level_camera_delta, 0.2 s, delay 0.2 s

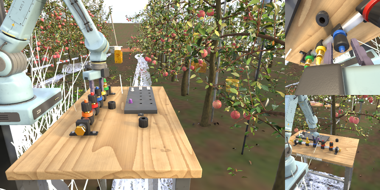R -188 215 777, 0 100 -1, -50 0 -86, 43. Camera 1155, 0 30 95, 100 0 0

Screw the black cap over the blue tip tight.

R483500501500398500500
